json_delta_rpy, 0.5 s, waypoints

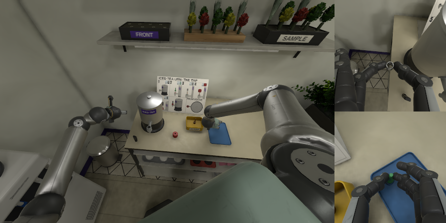R 489 -596 56, 27 -66 -70, -86 -49 13, 4, tips 0 -10 145, 23 21 147, 0 11 146, -23 21 147. L 731 22 219, 64 -35 -68, -48 -88 0, 10, tips 0 14 144, 23 -87 141, 0 -14 146, -23 -87 141. Base. Head -25 47. Camera 128 -35 783, 62 -28 -73, -42 -91 0

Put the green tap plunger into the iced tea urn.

{"right": {"position": {"x": -0.1, "y": 0.0, "z": 12.7}, "grip": 0.00, "thumb": {"thumb_x": 0.0, "thumb_y": 8.8, "thumb_z": -3.5}, "index": {"index_x": 0.0, "index_y": 0.3, "index_z": 0.1}, "middle": {"middle_x": 0.0, "middle_y": -6.5, "middle_z": -2.3}, "ring": {"ring_x": 0.0, "ring_y": 0.8, "ring_z": 0.1}}, "left": {"position": {"x": -0.2, "y": -0.1, "z": 0.1}, "rotation": {"roll": -0.1, "pitch": 0.0, "yaw": 0.0}, "grip": 0.00, "thumb": {"thumb_x": 0.0, "thumb_y": -5.0, "thumb_z": -2.0}, "index": {"index_x": 0.0, "index_y": -1.6, "index_z": -0.8}, "middle": {"middle_x": 0.0, "middle_y": 9.8, "middle_z": -3.8}, "ring": {"ring_x": 0.0, "ring_y": -1.2, "ring_z": -0.5}}, "base": {"forward": 0.0, "left": -0.2, "turn_left": 0.0}}
